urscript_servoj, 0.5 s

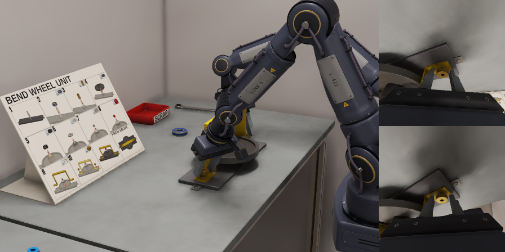R joints 0 54 5 63 -8 88 38, 520 -150 902, -42 22 -88, -47 -88 0, 38. L joints -25 31 -28 112 22 17 132, 513 155 900, 41 -21 -89, 46 89 0, 38. Torso joints 486. Base. Camera -116 1463 1527, 43 -84 -33, -89 -46 -1
servoj([0.0054, 0.9398, 0.0933, 1.1030, -0.1399, 1.5358, 0.6716]) # right
rq_move(167) # right
servoj([-0.4345, 0.5374, -0.4809, 1.9557, 0.3899, 0.2943, 2.3007]) # left
rq_move(167) # left
set_torso([0.486])
set_base([0.000, 0.000, 0.0000])

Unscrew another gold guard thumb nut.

servoj([0.0516, 0.6492, -0.0214, 1.5856, 0.1984, 0.8983, 1.4182]) # right
servoj([0.0508, 0.6678, -0.0389, 1.5432, 0.1974, 0.9689, 1.3354]) # left
set_base([0.000, 0.000, 0.0002])
